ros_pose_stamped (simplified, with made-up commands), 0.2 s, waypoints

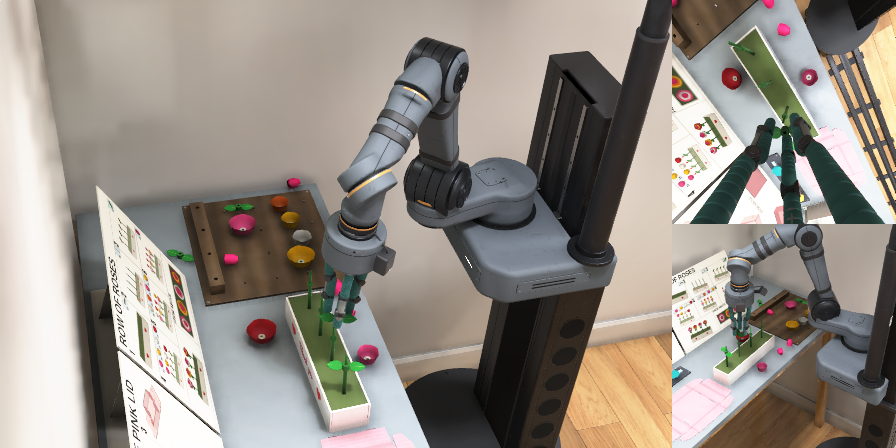R 454 216 178, 9 -6 -99, -97 -21 -8, 27. Base. Camera 821 1331 1332, -23 -74 -63, -96 27 5
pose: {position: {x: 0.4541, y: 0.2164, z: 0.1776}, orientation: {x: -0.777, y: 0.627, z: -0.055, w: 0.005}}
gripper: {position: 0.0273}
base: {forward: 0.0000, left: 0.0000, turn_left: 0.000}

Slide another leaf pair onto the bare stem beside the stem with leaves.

pose: {position: {x: 0.4542, y: 0.2161, z: 0.1764}, orientation: {x: -0.777, y: 0.627, z: -0.054, w: 0.005}}
gripper: {position: 0.0212}
base: {forward: 0.0000, left: 0.0001, turn_left: 0.000}
